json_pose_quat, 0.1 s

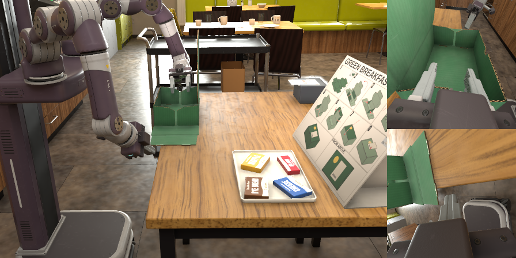R 396 -325 5, 36 66 -66, 0 -71 -71, 0. L 472 90 80, 1 -96 -29, -100 1 -9, 51. Base. Camera 559 -1409 520, -2 92 -38, 100 2 -2
{"right": {"position": [0.396, -0.325, 0.005], "rotation": [0.375, -0.908, 0.069, -0.171], "gripper": 0.000}, "left": {"position": [0.472, 0.090, 0.080], "rotation": [0.397, 0.544, -0.591, 0.443], "gripper": 0.051}, "base": [0.000, 0.000, 0.000]}

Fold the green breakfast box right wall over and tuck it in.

{"right": {"position": [0.396, -0.324, 0.005], "rotation": [0.370, -0.911, 0.066, -0.171]}, "left": {"position": [0.473, 0.090, 0.070], "rotation": [0.399, 0.548, -0.588, 0.442], "gripper": 0.054}}
